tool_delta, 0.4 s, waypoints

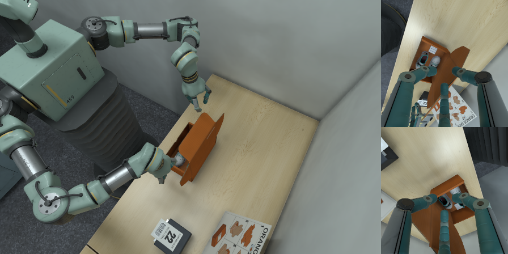R -140 892 280, 6 99 16, 4 -16 99, 35, tips 0 -25 146, 22 13 147, -22 13 146. L 6 797 528, 21 97 -13, 87 -12 48, 35, tips 0 26 147, 22 -13 146, -22 -13 147. Base. Camera 1111, -3 88 47, 100 4 0

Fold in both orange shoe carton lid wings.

R470464447500515502501t500500500i500500500m500500500 L528582522521531500501t500500500i500500500m500500500 B500500500
